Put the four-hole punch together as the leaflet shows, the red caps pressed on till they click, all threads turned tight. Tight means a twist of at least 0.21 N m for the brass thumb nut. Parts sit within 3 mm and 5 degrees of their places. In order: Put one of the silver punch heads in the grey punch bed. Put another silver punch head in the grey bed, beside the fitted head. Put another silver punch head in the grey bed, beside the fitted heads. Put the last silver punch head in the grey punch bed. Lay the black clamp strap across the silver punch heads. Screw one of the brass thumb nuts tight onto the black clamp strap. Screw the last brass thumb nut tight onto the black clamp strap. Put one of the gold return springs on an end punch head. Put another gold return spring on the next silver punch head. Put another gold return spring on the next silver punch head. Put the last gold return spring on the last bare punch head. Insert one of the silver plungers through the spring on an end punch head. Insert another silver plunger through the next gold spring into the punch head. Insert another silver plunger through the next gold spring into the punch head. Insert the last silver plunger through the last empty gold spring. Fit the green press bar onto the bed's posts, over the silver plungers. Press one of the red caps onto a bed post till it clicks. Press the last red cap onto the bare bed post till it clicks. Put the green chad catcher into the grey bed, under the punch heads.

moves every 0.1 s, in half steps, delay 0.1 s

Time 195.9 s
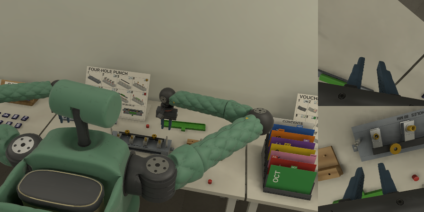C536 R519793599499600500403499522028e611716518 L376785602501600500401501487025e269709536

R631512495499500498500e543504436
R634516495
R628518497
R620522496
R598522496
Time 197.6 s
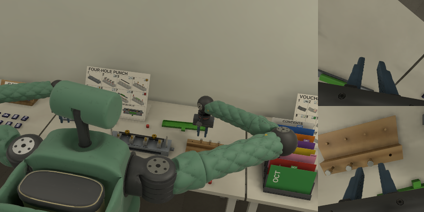C536 R566804598500600500402500522028e627718491 L376785602500600500401501487025e269710536

hold
R502518496
R502536496502500499500
R502542496
R502534499
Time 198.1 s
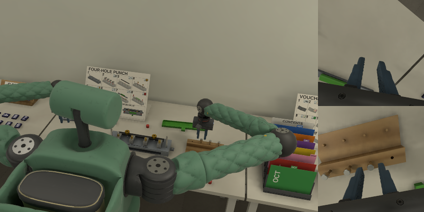C536 R566809598500600500402500522028e626720491 L376785602500600500401501487025e269710536

R500520497
R500506497
hold
hold
R500496500500500500472
hold
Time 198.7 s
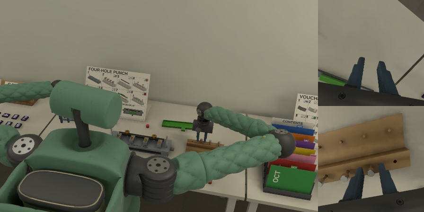C536 R566813597500600500402500522028e626722491 L376785602500600500401501487025e269710536

hold
R500498497
hold
hold
R500476497
R500454497
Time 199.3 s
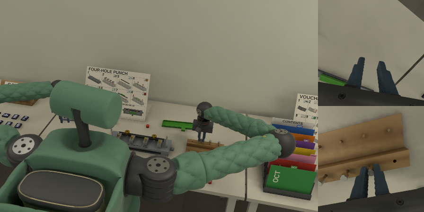C536 R566813598500600500402500522013e626722492 L376785602500600500401501487025e269710536

R496442498
R489446496
R466460497e489482525
R439468499
R409476498
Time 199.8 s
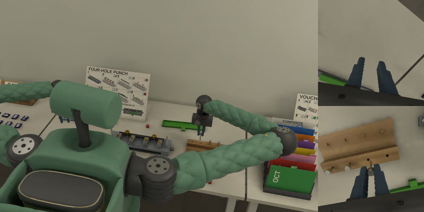C536 R562801598500600500403500522013e626718491 L376785602500600500401500487025e269710536

R390478496
R377480496
R378482495e455498577
R377482493e451498578
R381482495e446498579
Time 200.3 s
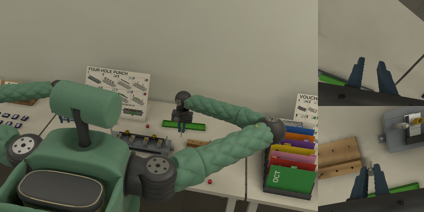C536 R533796598501600500402501522013e618716507 L376785602500600500401501487025e269709536

R380484496e440500581
R376486495e434502584
R378484495501498502500e432502581
R378484495e425506579
R381486495e421506577
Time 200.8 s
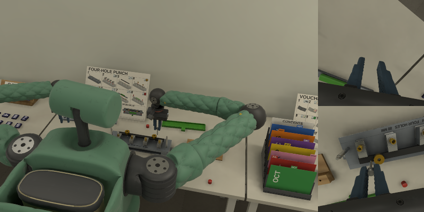C536 R499792598501600500402500522013e603715528 L376785602501600500401501487025e269709536

R380490494e415506576
R394494495e422506566
R417500497e432514552
R445510497e451514535
R473516496
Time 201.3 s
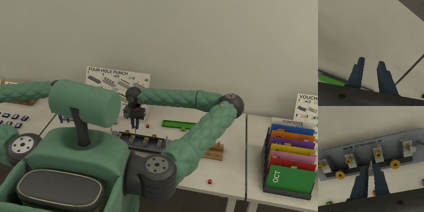C536 R470791597501600500402500522013e584715545 L376785602501600500401501487025e269709536

R495510497
hold
hold
R502498499
hold
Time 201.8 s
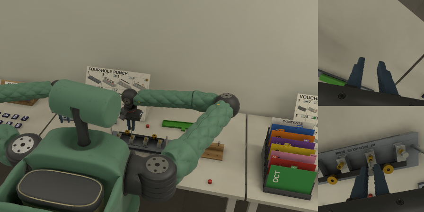C536 R467793597500600500402500521013e581716547 L376785602500600500401501487025e269709536

hold
R503498497
hold
hold
hold
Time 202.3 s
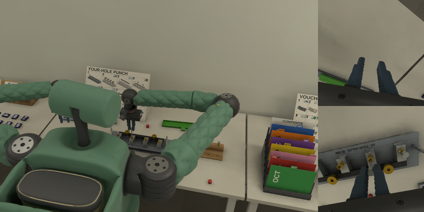C536 R467794597500600500402500521013e581716547 L376785602501600500401501487025e269709536

hold
R503498497501502502500
R503500497
R503504497
R502506499
R502506499
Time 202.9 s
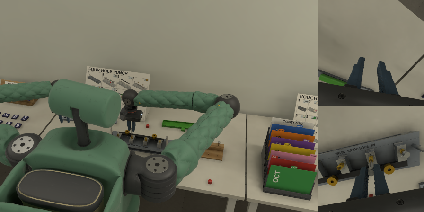C536 R467795597500600501403499522013e582717547 L376785602501600500401501487025e269709536

R500506497
R500508497
R500508497
R502506499
R502506499
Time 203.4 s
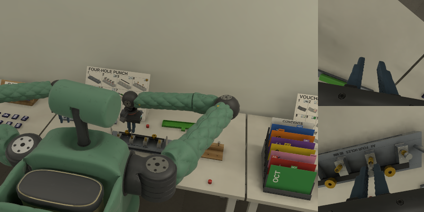C536 R467797597499600501402499522013e582719547 L376785602501600500401501487025e269709536

R502508496
R502508496
R502508499
R502508499
R502508496
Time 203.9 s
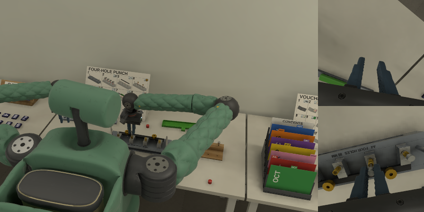C536 R467800598499600501403499522013e581720547 L376785602501600500401501487025e269709536

R503508497
R502508499
R502508499
R502508499
R502508499
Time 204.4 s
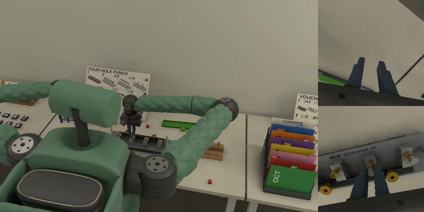C536 R467803597499600501402499522013e581722547 L376785602501600500401501487025e269709536

R502508499
R500506497
hold
hold
R502498499
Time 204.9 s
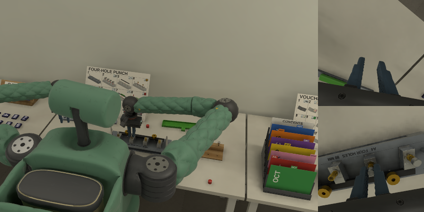C536 R467805597500600501403499522013e581723547 L376785602501600500401501487025e269709536

hold
R503498497500500500510
hold
hold
R500498497
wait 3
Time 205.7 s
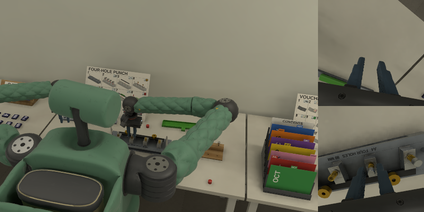C536 R467805597500600501403499522023e581723547 L376785602501600500401501487025e269709536

R503474497
R509452498501500502506
R527436498
R550436497
R580444498
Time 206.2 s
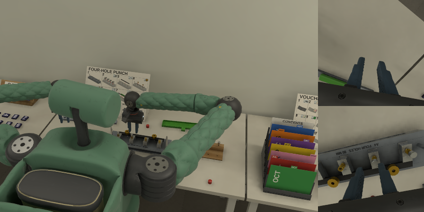C536 R471795597499600501402499522029e584719545 L376785602501600500401501487025e269709536

R604462496e564478446 Le505500509
R620482496
R624494498499500498500
R624506498
R625512497e560508431
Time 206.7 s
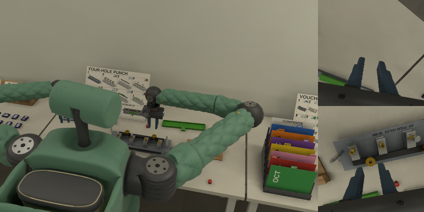C536 R500789597499600501402499522029e603714528 L376785602501600500401501487025e269709536

R622514497e554506434
R624512498e550506435
R625514497e544510434
R626512498499500498500e541506437
R626512498e535508439
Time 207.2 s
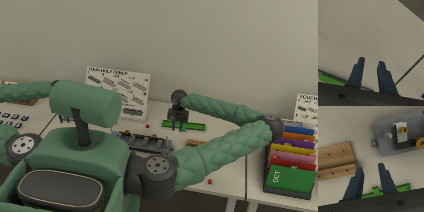C536 R534793596499600501402499522029e618715507 L376785602501600500401501487025e269709536

R624512498e531508443
R625516497e526510447
R624518498e524506448
R610520497
R591520497
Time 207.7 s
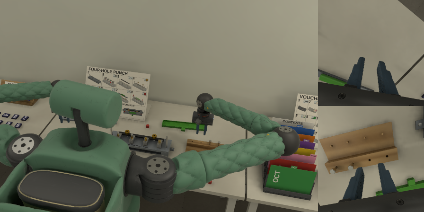C536 R567798595500600500402500522029e628716489 L376785602501600500401501487025e269709536

R558524498
R530524498
R512516498
hold
R499496498
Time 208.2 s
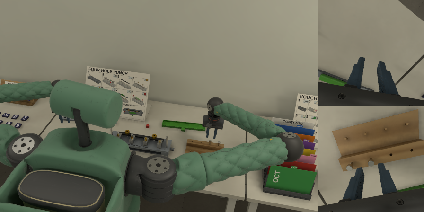C536 R578804595500600500402500522029e630719483 L376785602500600500401500487025e269709536

hold
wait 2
R499498498
hold
R497496497
hold
